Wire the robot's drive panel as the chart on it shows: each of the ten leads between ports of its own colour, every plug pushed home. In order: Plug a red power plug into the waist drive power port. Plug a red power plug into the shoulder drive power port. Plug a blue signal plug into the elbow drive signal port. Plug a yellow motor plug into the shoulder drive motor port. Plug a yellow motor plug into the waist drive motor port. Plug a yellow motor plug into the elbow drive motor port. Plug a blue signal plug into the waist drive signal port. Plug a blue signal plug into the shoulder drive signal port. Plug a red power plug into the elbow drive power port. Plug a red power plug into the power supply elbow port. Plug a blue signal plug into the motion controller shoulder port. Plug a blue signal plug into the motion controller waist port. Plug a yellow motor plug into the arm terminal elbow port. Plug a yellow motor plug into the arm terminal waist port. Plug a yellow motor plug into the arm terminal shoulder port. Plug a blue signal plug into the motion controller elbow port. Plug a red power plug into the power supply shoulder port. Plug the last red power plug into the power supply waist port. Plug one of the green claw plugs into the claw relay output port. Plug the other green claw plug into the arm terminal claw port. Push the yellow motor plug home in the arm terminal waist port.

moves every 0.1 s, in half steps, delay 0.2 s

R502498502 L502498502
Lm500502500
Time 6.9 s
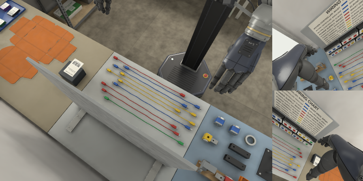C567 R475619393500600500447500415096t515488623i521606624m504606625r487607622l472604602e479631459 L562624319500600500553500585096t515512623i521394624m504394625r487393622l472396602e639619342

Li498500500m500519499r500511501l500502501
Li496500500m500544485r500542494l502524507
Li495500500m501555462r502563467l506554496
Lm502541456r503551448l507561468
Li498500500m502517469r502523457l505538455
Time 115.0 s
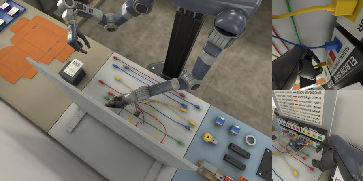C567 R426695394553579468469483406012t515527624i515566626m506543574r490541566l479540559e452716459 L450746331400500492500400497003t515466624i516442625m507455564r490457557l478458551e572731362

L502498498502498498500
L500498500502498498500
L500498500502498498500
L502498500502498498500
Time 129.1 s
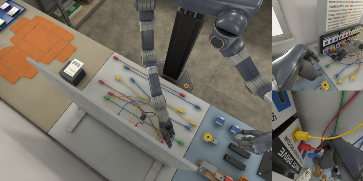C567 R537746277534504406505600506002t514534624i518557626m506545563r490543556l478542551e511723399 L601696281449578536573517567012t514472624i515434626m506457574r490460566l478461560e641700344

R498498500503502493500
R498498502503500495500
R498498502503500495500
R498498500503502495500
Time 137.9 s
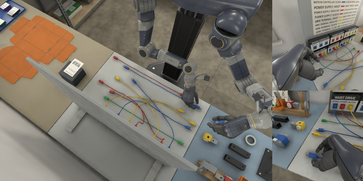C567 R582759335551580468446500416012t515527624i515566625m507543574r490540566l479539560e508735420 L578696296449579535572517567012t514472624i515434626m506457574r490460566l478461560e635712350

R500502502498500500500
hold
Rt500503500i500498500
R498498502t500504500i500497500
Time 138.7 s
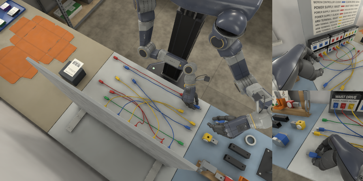C567 R582760334551580467446500416007t516532624i515563625m507543574r490540566l479539560e508735420 L578696296449579535572517567012t514472624i515434626m506457574r490460566l478461560e635712350

Rt499503500i500497500
Rt499504500i500497500
Rt500501500i500499500
Rt501508497i501493497m500500499r500500498l500500498
Rt501514495i502486495m500500497r500500497
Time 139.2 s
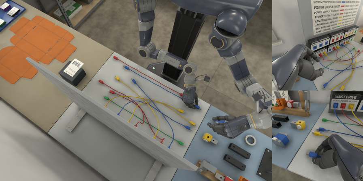C567 R582760334551580467446500416003t515534625i515561625m507543574r490540566l479539560e508735420 L578696296449579535573517567012t514472624i515434626m506457574r490460566l478461560e635712350

Rt502516494i503485494l501500497
Rm500500497r500500497
R500492502m500500497r500500497l501501497
R500484502i502485495m500500497
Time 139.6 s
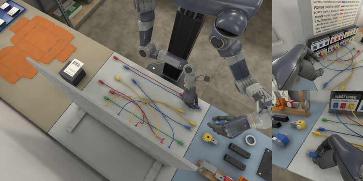C567 R582760334551580467446500416001t515536624i516559625m507544571r490540563l479539557e508735420 L578696296449579535572517567012t514472624i515434626m506457574r490460566l478461560e635712350

R500472502m500500497r500500497l500500498
R498464502m500500497l500500498
R498474502m500500497r500501497l500500498
hold
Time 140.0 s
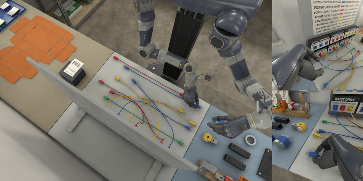C567 R582754334551580467446500416001t515536624i516559625m507544567r490540560l479540554e509734419 L578696296449579535573517567012t514472624i515434626m506457574r490460566l478461560e635712350

Rm500500497r500501498l500501498
hold
R498494500500500498500
R485466495502508487500m500501499r499501499l500501499
R465438484506516477500
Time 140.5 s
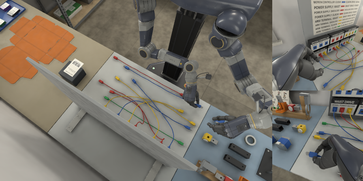C567 R582753334551580468446500416001t515536624i516559625m507544563r490541557l478541552e509734419 L578696296449579535573517567012t514472624i515434626m506457574r490460566l478461560e635712350

R440436471508524468500
R424444461509530462500
R415452457509532460500
R413456457509530460500
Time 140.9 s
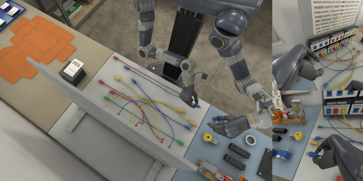C567 R573741329561570463436515425001t515536624i516559625m507545563r490542556l478542551e507734419 L578696296449579535572517567012t514472624i515434626m506457574r490460566l478461560e635712350

R415458457510530457500
R417456456510532457500
R417458456509532460500
R417462460509532460500
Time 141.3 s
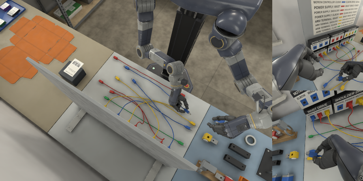C567 R552729317571550450430546446001t515536624i516559625m507545563r490542556l478542551e505734417 L578696296449579535572517567012t514472624i515434626m506457574r490460566l478461560e635712350

R425476469509530460500
R433490478509530460500
R439510491508532458500
R447526502508532458500
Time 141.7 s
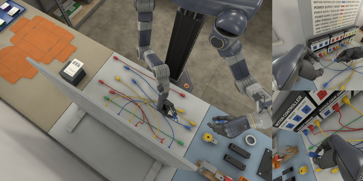C567 R535723308570531436438571467001t515536624i516559625m507545563r490542556l478542551e504732414 L578696296449579535572517567012t514472624i515434626m506457574r490460566l478461560e635712350

R452532507511532459500
R454534506511532459500
R454532506508530458500
R455528508508530458500
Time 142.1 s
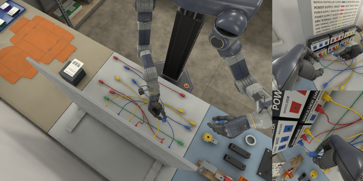C567 R525728308562517423455588484001t515536624i516559625m507545563r490542556l478542551e504735420 L578696296449579535572517567012t514472624i515434626m506457574r490460566l478461560e635712350

R454526506509532460500
R456526502509530460500
R453532490508526464500
R451540477507520472500
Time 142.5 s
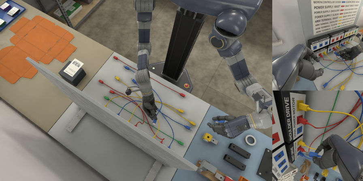C567 R514735308545506411484599498001t515536624i516559625m507545563r490542556l478542551e504736425 L578696296449579535573517567012t514472624i515434626m506457574r490460566l478461560e635712350

R460534469505512485500
R470526469501506494500
R480518477500502498500t503514495r500501500
R485512484
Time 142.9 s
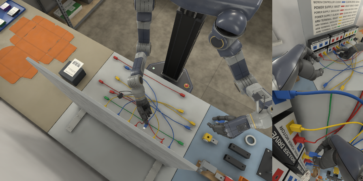C567 R504742302534503406502600504001t515536624i516560625m507545563r490542556l478542551e503735421 L578696295449579535572517567012t514472624i515434626m506457574r490460566l478461560e635712350

R493506493t501515495
hold
hold
hold
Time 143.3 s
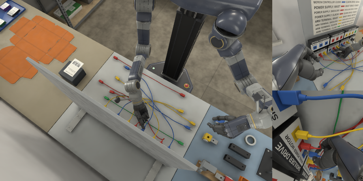C567 R502745299533503406502600504001t515536624i516559625m507545563r490543556l478542551e503734419 L578696296449579535572517567012t514472624i515434626m506457574r490460566l478461560e635712350

hold
hold
hold
hold
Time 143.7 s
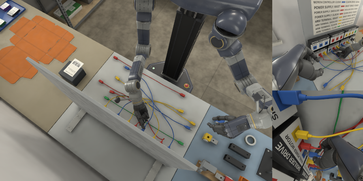C567 R502745299533503406502600504001t515536624i516559625m507545563r490543556l478542551e503734419 L578696296449579535572517567012t514472624i515434626m506457574r490460566l478461560e635712350

hold
R498500500502500498500
R496500499502498498500
R495500497502498498500
